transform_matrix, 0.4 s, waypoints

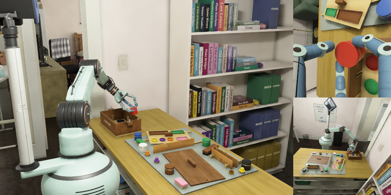R 450 -477 981, -46 -62 -64, 38 51 -77, 41, tips 0 -23 143, 29 11 145, -29 11 146. Base. Camera -1269 240 1586, 87 -41 -28, -43 -90 -1
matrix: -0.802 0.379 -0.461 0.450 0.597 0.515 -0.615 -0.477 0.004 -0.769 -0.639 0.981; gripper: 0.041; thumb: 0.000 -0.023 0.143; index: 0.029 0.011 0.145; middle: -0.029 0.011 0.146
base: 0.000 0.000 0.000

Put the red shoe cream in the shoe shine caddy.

matrix: -0.802 0.378 -0.462 0.451 0.597 0.515 -0.615 -0.477 0.005 -0.769 -0.639 0.981; gripper: 0.026; thumb: 0.000 -0.022 0.143; index: 0.014 0.008 0.141; middle: -0.014 0.008 0.141
base: 0.013 0.000 0.000
